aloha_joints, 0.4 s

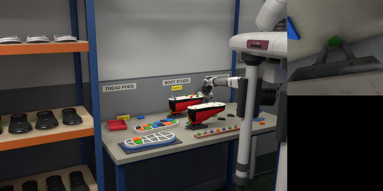R joints 22 89 -100 44 -91 61 -162, 1016 2 23, 38 3 -92, -10 100 -1, 48. Torso joints 630. Base. Camera -907 768 597, 96 -15 -23, -16 -99 -2
[0.385, 1.546, -1.744, 0.765, -1.591, 1.062, -2.822, 0.43, 0.630, 0.000, 0.000, 0.000]

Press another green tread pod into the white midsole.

[0.385, 1.544, -1.744, 0.765, -1.592, 1.061, -2.822, 0.21, 0.630, 0.000, 0.000, 0.000]
